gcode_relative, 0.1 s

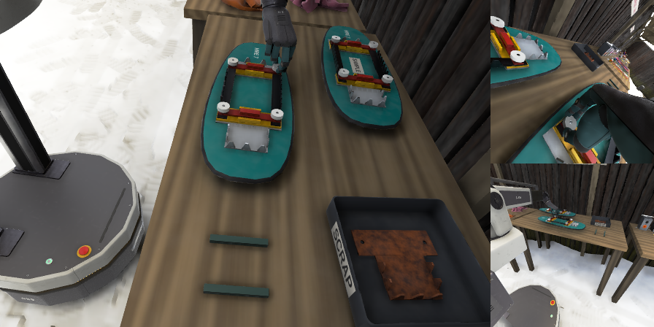R 766 118 919, 0 1 -100, 40 -92 -1, 18, tips 12 30 121, 24 61 123, 6 66 123, -8 29 71, -16 30 62. Base. Camera 705 -640 1338, 1 68 -73, 99 10 10

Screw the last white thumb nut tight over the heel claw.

G91 G1 X0.0 Y0.0 Z0.0 A-0.2 B0.1 C-11.3 S3.2
M100 (thumb) 1.2 0.8 -0.9
M100 (ring) 0.0 -0.3 -1.1
M100 (little) -0.3 0.0 -1.0
